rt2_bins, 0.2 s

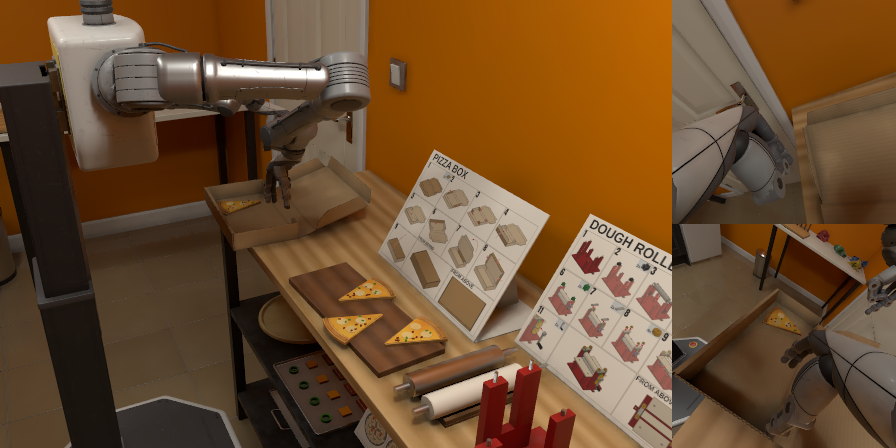R 449 42 93, -11 -22 -97, -2 98 -21, 85, tips 10 1 134, 26 101 136, 7 102 136, -11 44 71. L 580 328 146, 8 -17 -98, -96 -26 -4, 0, tips 22 -47 87, 18 -52 135, 7 -48 81, -11 -43 71. Base. Camera -99 -1467 810, 39 81 -44, 90 -43 0

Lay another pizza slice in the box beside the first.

0 138 93 129 129 131 129 47 128 128 128 128 128 128 128 128 128 128 128 128 128 128 128 128 128 128 255 128 128 128 128 128 128 128 128 128 128 128 128 128 128 128
